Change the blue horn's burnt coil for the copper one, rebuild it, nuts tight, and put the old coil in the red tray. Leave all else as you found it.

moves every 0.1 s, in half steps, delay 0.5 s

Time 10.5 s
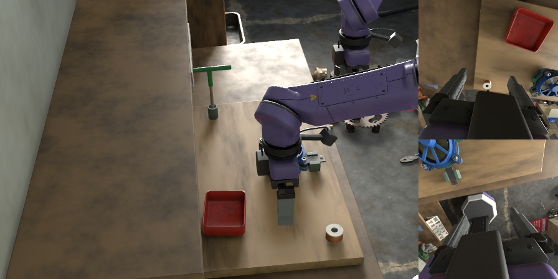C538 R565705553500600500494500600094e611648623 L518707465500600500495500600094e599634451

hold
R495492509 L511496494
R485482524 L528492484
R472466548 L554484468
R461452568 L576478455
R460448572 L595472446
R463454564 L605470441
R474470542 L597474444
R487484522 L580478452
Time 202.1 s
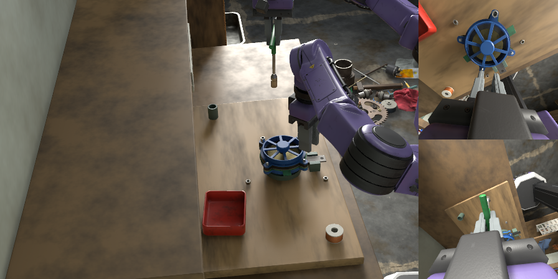C538 R523692594500600500598500483011e586675634 L535716521500600500562500579021e553657437

L466524523
hold
hold
L500502498
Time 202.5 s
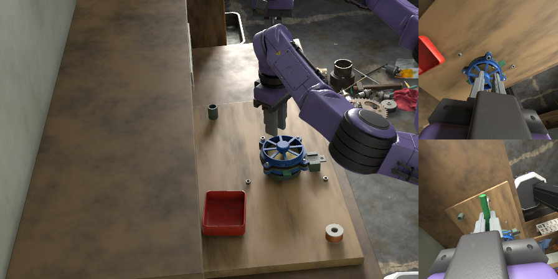C538 R523692594500600500598500483011e586675634 L520714531501600499564500577021e551661454

hold
hold
hold
L500500500
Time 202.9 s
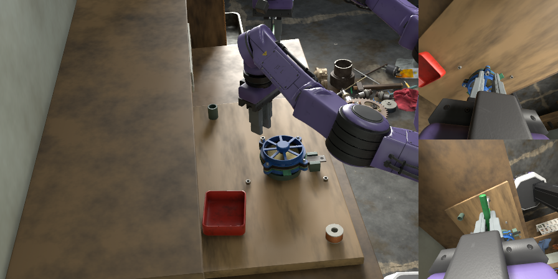C538 R523692594500600500598500483011e586675634 L512716537500600499566500575021e551665463

L500502500
hold
hold
L500500498500502500500
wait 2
L502512500
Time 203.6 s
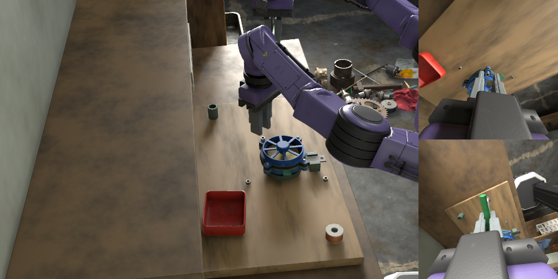C538 R523692594500600500598500483011e586675634 L512717537500600500566500575021e551666463

L502524500
L502536500
L500534498502500500500
L500524498
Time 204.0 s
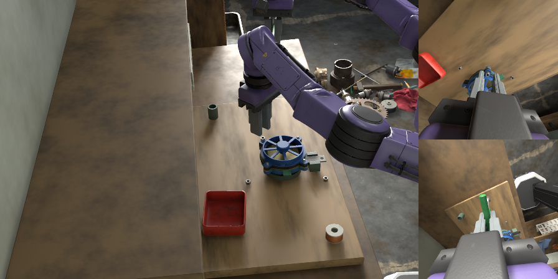C538 R523692594500600500598500483011e586675634 L511717537500600499566500575021e551666463

hold
hold
hold
L500500500500500500479
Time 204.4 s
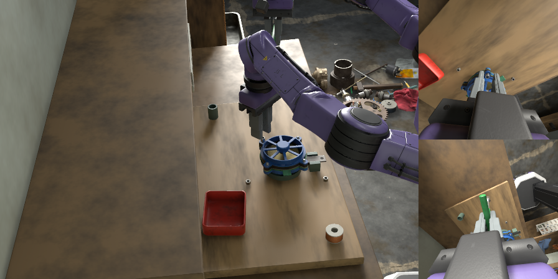C538 R523692594500600500598500483011e586675634 L512720537500600499566500575021e550667462

hold
hold
hold
L500498500500498500500
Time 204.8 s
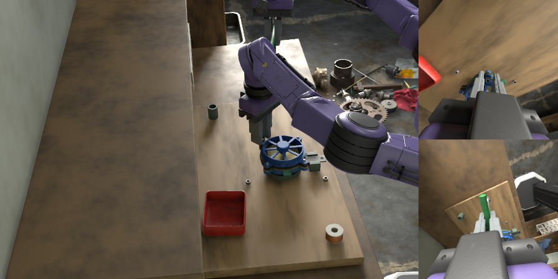C538 R523692594500600500598500483011e586675634 L512723537500600500566500575021e550668462

L500496500500492500500
L500494500500486502500e500498500
L500486500500484502500
L502480498500486500500
hold
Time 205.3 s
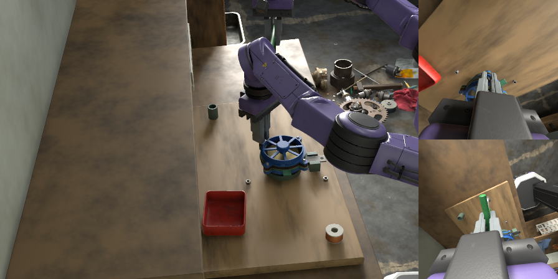C538 R523692594500600500598500483011e586675634 L511723537500600500566500575009e550668462

L502490500500496500500
L500498500
hold
hold
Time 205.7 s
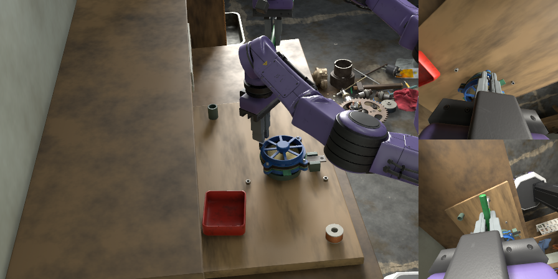C538 R523692594500600500598500483011e586675634 L511722537499600500560500580009e550668462

L491486494
L479476488
L452482475
L434508464500500498500e495522507
